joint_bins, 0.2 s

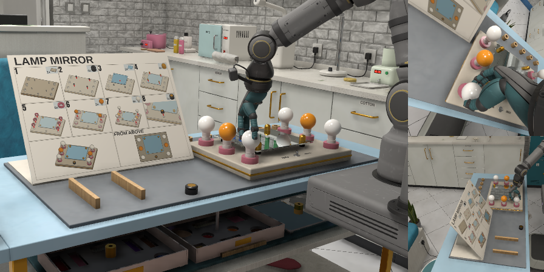R joints 4 11 38 118 -18 49 62, 366 188 941, -44 15 -89, 84 -27 -46, 34, tips 12 15 105, 20 61 105, 5 62 105. Torso joints 539. Base. Camera -549 951 1234, 80 -55 -24, -56 -83 4

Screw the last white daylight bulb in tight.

115 128 118 126 130 144 213 59 128 128 128 128 128 128 128 128 128 128 128 128 128
